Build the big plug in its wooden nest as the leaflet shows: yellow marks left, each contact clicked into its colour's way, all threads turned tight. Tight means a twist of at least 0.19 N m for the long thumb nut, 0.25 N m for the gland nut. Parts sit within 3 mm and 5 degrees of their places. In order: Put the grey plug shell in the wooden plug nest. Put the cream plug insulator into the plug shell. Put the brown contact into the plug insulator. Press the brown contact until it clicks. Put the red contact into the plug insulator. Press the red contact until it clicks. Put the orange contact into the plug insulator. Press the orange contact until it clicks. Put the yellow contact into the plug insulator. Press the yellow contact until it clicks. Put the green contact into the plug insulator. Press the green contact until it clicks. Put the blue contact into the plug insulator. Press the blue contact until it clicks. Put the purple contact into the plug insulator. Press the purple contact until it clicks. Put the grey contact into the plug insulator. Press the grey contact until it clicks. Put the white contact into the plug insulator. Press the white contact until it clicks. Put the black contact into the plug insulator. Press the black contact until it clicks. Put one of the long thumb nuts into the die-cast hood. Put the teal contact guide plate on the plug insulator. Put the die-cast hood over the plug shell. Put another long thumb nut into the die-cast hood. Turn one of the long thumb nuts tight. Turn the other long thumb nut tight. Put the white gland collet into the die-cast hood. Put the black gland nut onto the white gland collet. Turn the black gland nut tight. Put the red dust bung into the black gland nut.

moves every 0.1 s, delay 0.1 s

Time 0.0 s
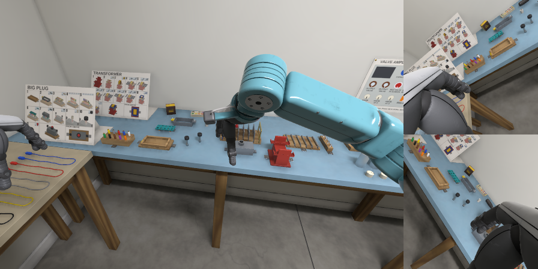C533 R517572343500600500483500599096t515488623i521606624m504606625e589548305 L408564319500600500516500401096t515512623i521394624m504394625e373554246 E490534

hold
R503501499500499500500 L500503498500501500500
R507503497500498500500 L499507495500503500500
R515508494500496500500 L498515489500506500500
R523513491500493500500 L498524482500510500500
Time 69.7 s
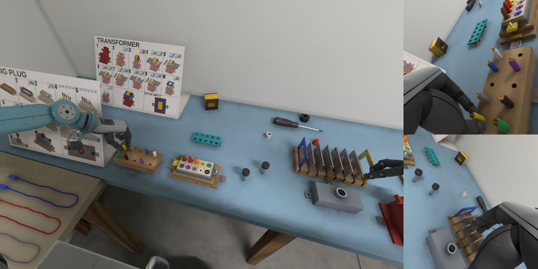C548 R604594288501600500474500597096t515488623i521606624m504606625e633536197 L430629352500600500418500443001t515465624i516443625m506456572e380547284 E515548

L500477500t501494499m500500497
L500468500m500500497
L501459500
L505457499m500500498
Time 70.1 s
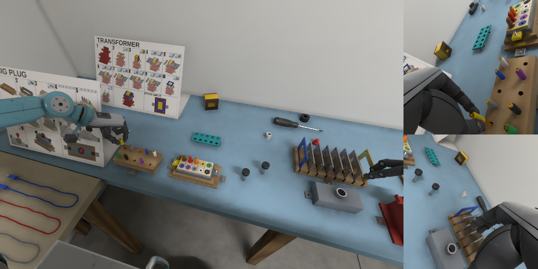C548 R604594288501600500474500597096t515488623i521606624m504606625e633536197 L430618353500600500418500443000t515465624i516443626m507456568e378543281 E515548

L521468494e498489499
L537482490
L547492488
L550498487
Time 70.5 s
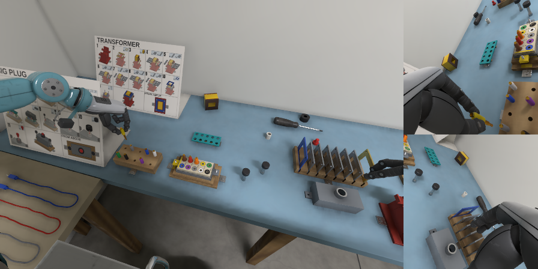C548 R604594288501600500474500597096t515488623i521606624m504606625e633536197 L441606350500600500418500443000t515465624i516443626m507456567e378540283 E515548

L551500486
L551500486
L551500486
L551500486
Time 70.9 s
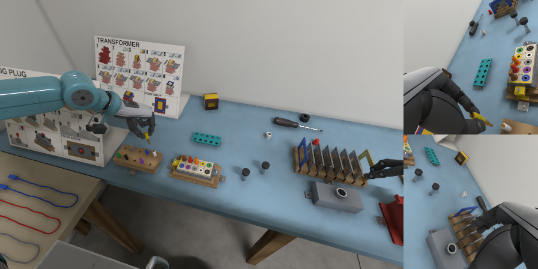C548 R604594288501600500474500597096t515488623i521606624m504606625e633536197 L463606344500600500418500443000t515465624i516443626m507456567e385542292 E515548

L551500487e526503527
L550500487e531502528
L550500486
L549500486
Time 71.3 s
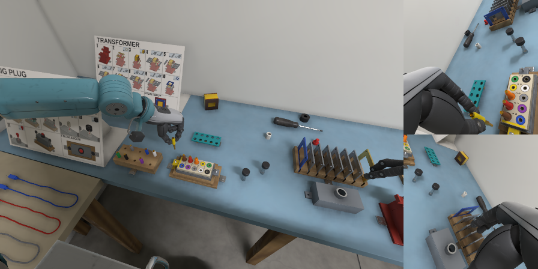C548 R604594288501600500474500597096t515488623i521606624m504606625e633536197 L484606338500600500418500443000t515465624i516443626m507456567e398544304 E515548

L542503489
L533508492
L519517495
L507524497
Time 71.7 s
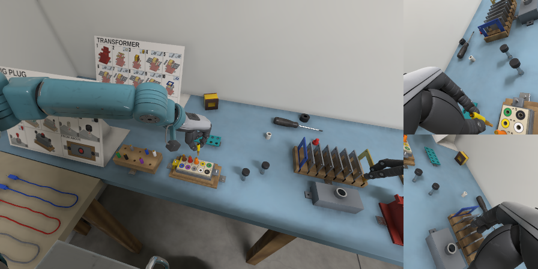C548 R604594288501600500474500597096t515488623i521606624m504606625e633536197 L501608333500600500418500443000t515465624i516443626m507456567e410549311 E515548

L500522500
L499515500
L500508500
hold
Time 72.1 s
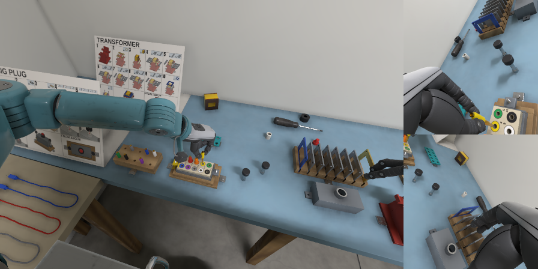C548 R604594288501600500474500597096t515488623i521606624m504606625e633536197 L502617333500600500418500443000t515465624i516443626m507456567e411553310 E515548

hold
hold
L500503501
L501506501
L501507501
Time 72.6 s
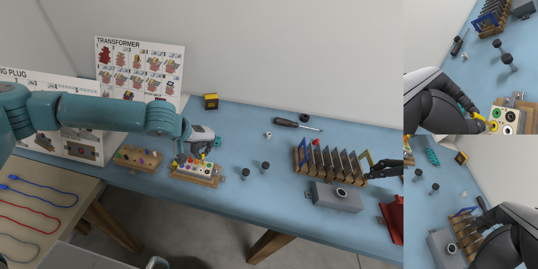C548 R604594288501600500474500597096t515488623i521606624m504606625e633536197 L502618333500600500418500443000t515465624i516443626m507456567e411553310 E515548

L500508500
L499512500e502503500
L499515500
L500514500
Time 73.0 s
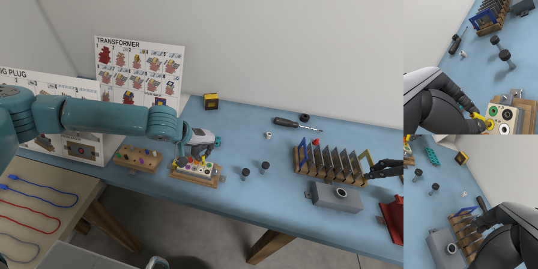C548 R604594288501600500474500597096t515488623i521606624m504606625e633536197 L502622334500600500418500443000t515465624i516443626m507456567e412555310 E515548

L500511500
L500506500t502494498
hold
hold
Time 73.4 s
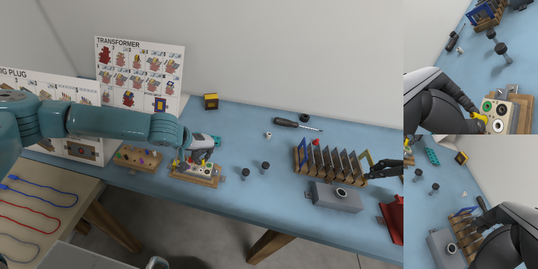C548 R604594288501600500474500597096t515488623i521606624m504606625e633536197 L502626334500600500418500443000t515465624i516443626m507456567e412557310 E515548

hold
Lt501496499i501504499
Lt500499500i500501500
Lt500501500i500499500
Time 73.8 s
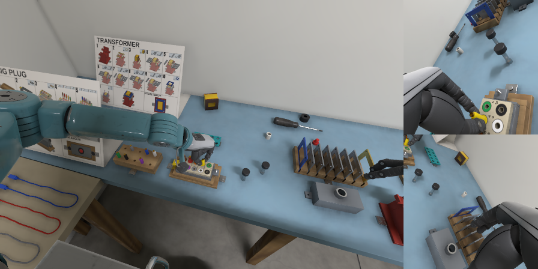C548 R604594288501600500474500597096t515488623i521606624m504606625e633536197 L502626333500600500418500443000t516465624i516443626m507456567e412557310 E515548

Lt500501500i500499500
Lt500502500i500498500
Lt500503500i500497500
Lt500505500i499494500m500500501
